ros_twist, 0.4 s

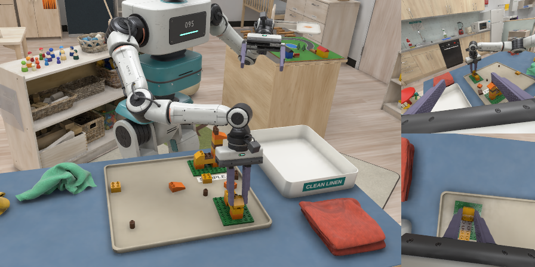R 615 -295 74, 16 -12 -98, -60 -80 0, 31. L 417 96 350, 49 -80 -34, -85 -52 -1, 128. Base. Camera 1082 -1072 783, -55 69 -48, 77 64 4

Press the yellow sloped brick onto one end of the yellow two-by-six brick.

right_twist: {linear: {x: -0.004, y: 0.002, z: -0.008}, angular: {x: 0.00, y: 0.00, z: 0.00}}
right_gripper: {position: 0.000}
left_twist: {linear: {x: 0.000, y: 0.000, z: 0.000}, angular: {x: 0.00, y: 0.00, z: 0.00}}
left_gripper: {position: 0.128}
cmd_vel: {linear: {x: 0.000, y: 0.000}, angular: {z: 0.000}}
